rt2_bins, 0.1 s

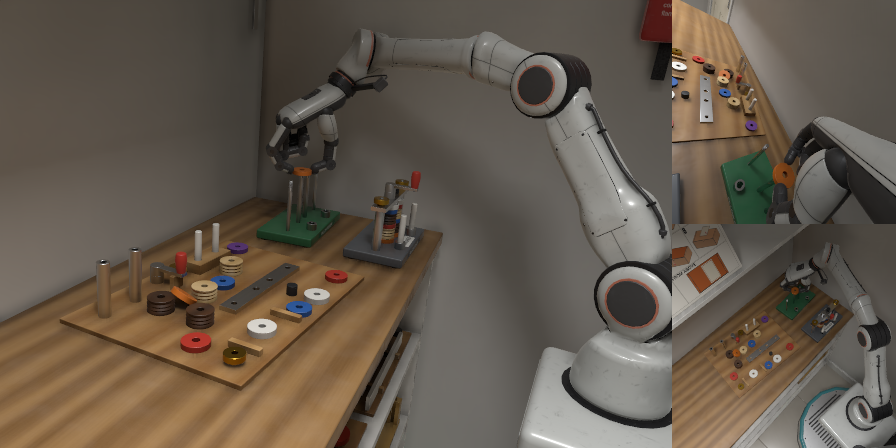R 727 -116 990, 0 0 -100, 70 71 0, 20, tips 24 37 155, 24 95 156, 9 62 95, -14 60 84, -30 58 77. Base. Camera 168 930 1276, 39 -87 -31, -90 -43 9

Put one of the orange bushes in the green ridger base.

0 128 128 124 128 128 128 245 128 128 128 128 128 128 128 128 128 128 128 128 128 128 128 128 128 128
